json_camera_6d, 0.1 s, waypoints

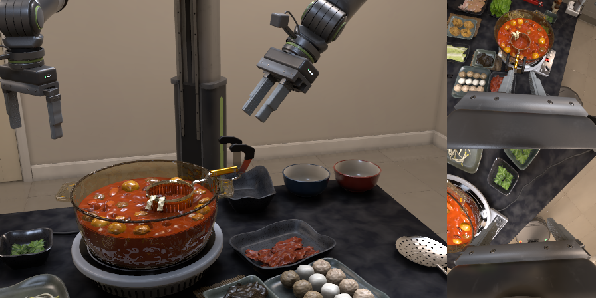R -367 -43 1044, 1 94 35, -84 -18 51, 110. L 60 -70 982, -60 80 -4, -51 -34 79, 34. Camera 546, -1 -94 -35
{"right": {"position": [-0.367, -0.043, 1.044], "rotation": [-0.539, 0.302, -0.786, -0.842, -0.182, 0.508], "gripper": 0.110}, "left": {"position": [0.060, -0.070, 0.982], "rotation": [-0.615, -0.492, -0.616, -0.513, -0.344, 0.787], "gripper": 0.034}}

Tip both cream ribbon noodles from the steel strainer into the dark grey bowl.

{"right": {"position": [-0.367, -0.043, 1.043], "rotation": [-0.539, 0.300, -0.787, -0.842, -0.181, 0.508], "gripper": 0.110}, "left": {"position": [0.060, -0.054, 0.984], "rotation": [-0.565, -0.624, -0.540, -0.440, -0.325, 0.837], "gripper": 0.034}}
